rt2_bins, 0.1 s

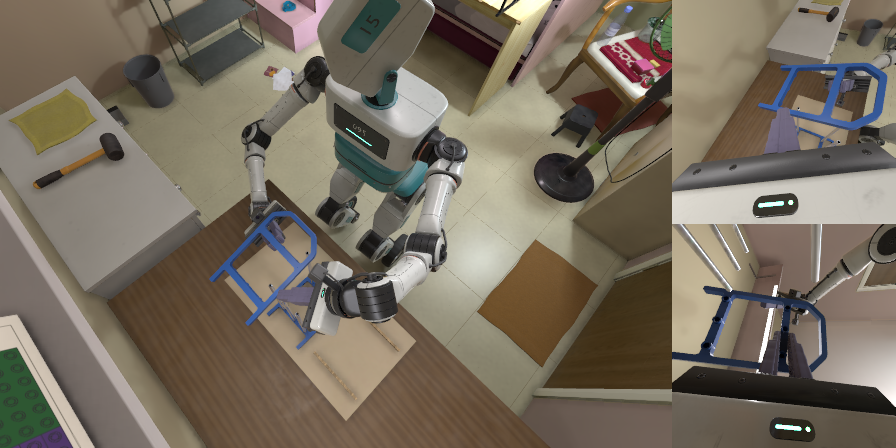R 551 70 372, 28 69 67, -95 7 32, 14. L 634 193 415, 31 -63 -71, -90 -44 0, 0. Base. Camera 697 390 1162, -32 -28 -91, -67 75 1

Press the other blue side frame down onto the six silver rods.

0 121 141 125 128 114 127 255 128 128 128 128 128 128 255 128 128 128
